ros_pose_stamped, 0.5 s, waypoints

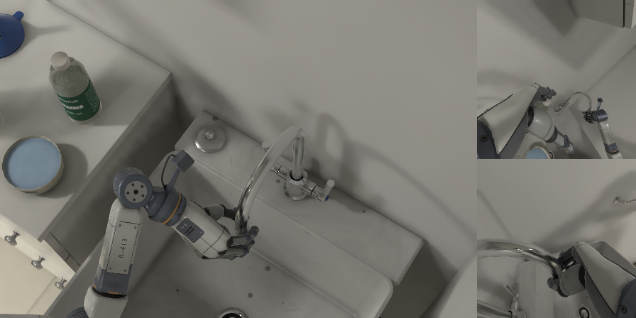R 512 -489 541, 63 -36 -69, -49 -87 0, 14, tips 16 30 125, 21 58 125, 4 60 125, -12 58 122, -28 56 109. L 469 69 689, -19 -96 -21, -98 21 -7, 96, tips 15 12 123, 21 -106 124, 4 -106 125, -13 -107 122, -28 -104 102. Camera 190 -756 1777, 31 26 -91, 56 -83 -5
right_pose: {position: {x: 0.5118, y: -0.4889, z: 0.5413}, orientation: {x: 0.890, y: -0.235, z: 0.379, w: 0.100}}
right_gripper: {position: 0.0143}
right_thumb: {thumb_x: 0.0157, thumb_y: 0.0298, thumb_z: 0.1245}
right_index: {index_x: 0.0208, index_y: 0.0585, index_z: 0.1252}
right_middle: {middle_x: 0.0039, middle_y: 0.0597, middle_z: 0.1253}
right_ring: {ring_x: -0.0124, ring_y: 0.0580, ring_z: 0.1220}
right_little: {little_x: -0.0278, little_y: 0.0564, little_z: 0.1092}
left_pose: {position: {x: 0.4690, y: 0.0690, z: 0.6893}, orientation: {x: 0.472, y: -0.619, z: 0.414, w: 0.471}}
left_gripper: {position: 0.0960}
left_thumb: {thumb_x: 0.0150, thumb_y: 0.0120, thumb_z: 0.1231}
left_index: {index_x: 0.0211, index_y: -0.1056, index_z: 0.1242}
left_middle: {middle_x: 0.0040, middle_y: -0.1062, middle_z: 0.1253}
left_ring: {ring_x: -0.0126, ring_y: -0.1069, ring_z: 0.1215}
left_little: {little_x: -0.0281, little_y: -0.1044, little_z: 0.1022}

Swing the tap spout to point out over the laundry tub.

right_pose: {position: {x: 0.5124, y: -0.4860, z: 0.5413}, orientation: {x: 0.890, y: -0.236, z: 0.377, w: 0.099}}
right_gripper: {position: 0.0144}
right_thumb: {thumb_x: 0.0146, thumb_y: 0.0298, thumb_z: 0.1245}
right_index: {index_x: 0.0208, index_y: 0.0581, index_z: 0.1253}
right_middle: {middle_x: 0.0038, middle_y: 0.0611, middle_z: 0.1258}
right_ring: {ring_x: -0.0125, ring_y: 0.0586, ring_z: 0.1213}
right_little: {little_x: -0.0278, little_y: 0.0564, little_z: 0.1093}
left_pose: {position: {x: 0.4684, y: 0.0691, z: 0.6903}, orientation: {x: 0.472, y: -0.619, z: 0.414, w: 0.471}}
